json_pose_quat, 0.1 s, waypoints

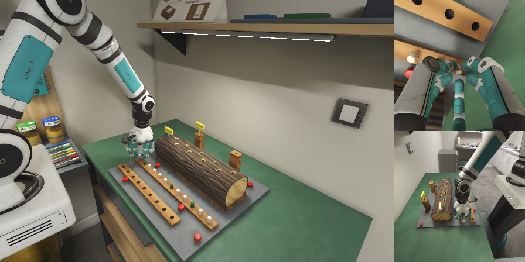R 485 204 56, -8 12 -99, 53 85 6, 24, tips 0 -20 147, 19 -6 147, 12 16 147, -12 16 147, -19 -6 146. Base. Camera 132 -538 561, 62 66 -43, 74 -67 4
{"arm": {"position": [0.485, 0.204, 0.056], "rotation": [0.052, -0.272, -0.960, -0.046], "gripper": 0.024, "thumb": [0.000, -0.020, 0.147], "index": [0.019, -0.006, 0.147], "middle": [0.012, 0.016, 0.147], "ring": [-0.012, 0.016, 0.147], "little": [-0.019, -0.006, 0.146]}, "base": [0.000, 0.000, 0.000]}

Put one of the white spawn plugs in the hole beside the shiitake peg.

{"arm": {"position": [0.485, 0.204, 0.044], "gripper": 0.019, "thumb": [0.000, -0.016, 0.147], "index": [0.015, -0.005, 0.147], "middle": [0.010, 0.013, 0.147], "ring": [-0.009, 0.013, 0.147], "little": [-0.016, -0.005, 0.146]}, "base": [0.000, 0.001, 0.000]}
